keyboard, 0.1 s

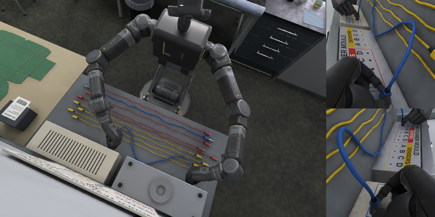R -155 893 185, -25 71 -66, 93 -2 -37, 1, tips 18 36 124, 17 59 125, 7 45 63, -10 43 56, -22 42 51. L 237 893 22, -27 80 -53, 91 3 -42, 0, tips 18 -37 124, 16 -60 125, 7 -45 63, -10 -43 56, -22 -42 51. Base. Camera 951, 11 90 41, 99 -12 0

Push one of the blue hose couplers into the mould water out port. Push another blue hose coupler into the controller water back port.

R> d2 w3 x1 L> d1 w3 x1
